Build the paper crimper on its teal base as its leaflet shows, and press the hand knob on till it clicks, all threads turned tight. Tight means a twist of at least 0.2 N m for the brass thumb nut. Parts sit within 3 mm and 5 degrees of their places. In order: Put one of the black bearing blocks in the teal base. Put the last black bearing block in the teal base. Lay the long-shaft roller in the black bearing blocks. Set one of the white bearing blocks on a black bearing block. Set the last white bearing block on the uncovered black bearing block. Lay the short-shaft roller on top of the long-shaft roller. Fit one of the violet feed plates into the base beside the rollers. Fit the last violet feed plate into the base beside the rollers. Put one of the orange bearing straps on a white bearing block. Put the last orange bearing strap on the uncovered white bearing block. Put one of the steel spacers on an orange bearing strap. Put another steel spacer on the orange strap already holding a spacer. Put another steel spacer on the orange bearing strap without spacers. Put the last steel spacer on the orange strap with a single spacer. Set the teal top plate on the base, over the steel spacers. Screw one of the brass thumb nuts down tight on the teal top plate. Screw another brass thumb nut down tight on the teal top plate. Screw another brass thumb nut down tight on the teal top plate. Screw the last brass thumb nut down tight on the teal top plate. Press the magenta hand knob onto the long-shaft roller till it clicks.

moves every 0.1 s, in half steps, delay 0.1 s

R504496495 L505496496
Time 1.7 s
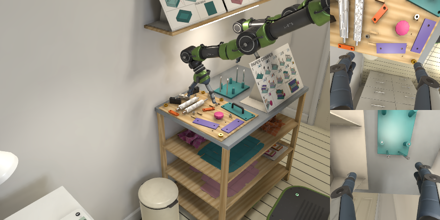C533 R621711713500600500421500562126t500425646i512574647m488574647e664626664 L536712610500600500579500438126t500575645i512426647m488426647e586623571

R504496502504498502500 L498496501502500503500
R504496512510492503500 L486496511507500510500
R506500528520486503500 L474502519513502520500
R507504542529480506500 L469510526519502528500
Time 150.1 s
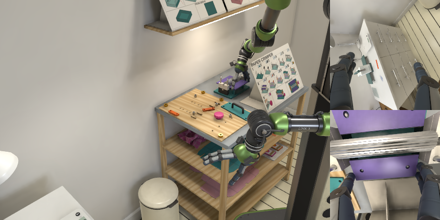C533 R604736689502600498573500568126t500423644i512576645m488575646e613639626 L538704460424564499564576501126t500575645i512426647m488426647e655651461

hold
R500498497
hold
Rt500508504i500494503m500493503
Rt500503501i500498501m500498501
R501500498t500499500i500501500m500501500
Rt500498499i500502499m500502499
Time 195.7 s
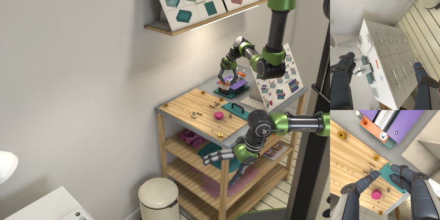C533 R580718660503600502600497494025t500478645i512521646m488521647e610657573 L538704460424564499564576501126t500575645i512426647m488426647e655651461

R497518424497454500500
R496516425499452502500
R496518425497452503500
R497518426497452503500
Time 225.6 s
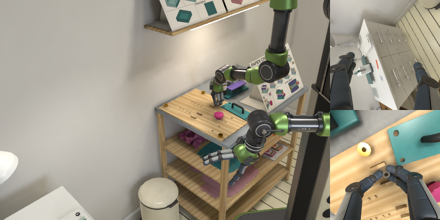C533 R563747652500600500538500408007t500488645i512511646m488512646e612657568 L538704460424564499564576501126t500575645i512426647m488426647e655651461

Rm500496499
hold
R503496500t500504499
R503480500
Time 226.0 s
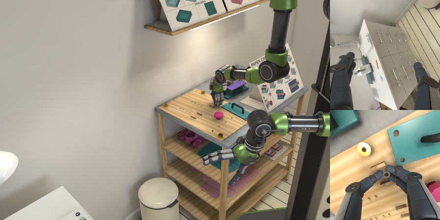C533 R563747652500600500538500408006t500488645i512510646m488512646e612657568 L538704460424564499564576501126t500575645i512426647m488426647e655651461

R506462502500504500500m500495498
R519438511503508500500t500505498i500497499
R536422523504514498500
R555414537505520497500
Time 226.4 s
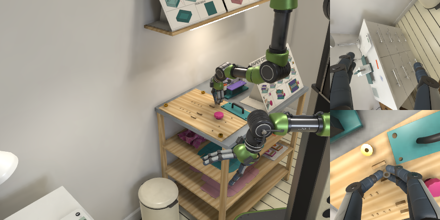C533 R563743652500600500537500407006t500488645i512510646m488512646e613657567 L537704460424564499564576501126t500575645i512426647m488426647e655651461

R569412549504526495500
R579418565504530495500
R581428578503532497500
R578440591500534497500
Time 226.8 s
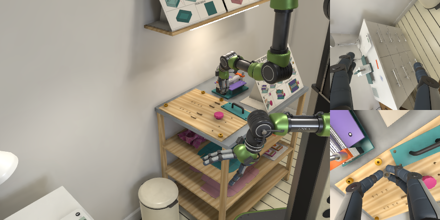C533 R574727660502600503524502403006t500488645i512510646m488512646e614657565 L538704460424564499564576501126t500575645i512426647m488426647e655651461

R576452599497536497500
R569462610496538499500
R567472616494538500500
R561476619493536502500
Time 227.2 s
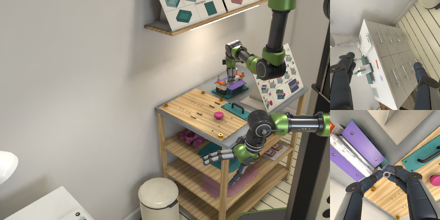C533 R586719676503600501504501400006t500488645i512510646m488512646e609657575 L538704460424564499564576501126t500575645i512426647m488426647e655651461

R559476622493536502500
R554474621495536503500
R553474619497536503500
R550476614500532503500
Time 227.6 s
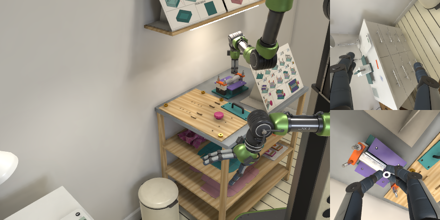C533 R596715697501600496482497402006t500488645i512510646m488512646e607654596 L538704460424564499564576501126t500575645i512426647m488426647e655651461

R545482602500528503500
R533494576502522501500
R524506549
R512510523503508500500
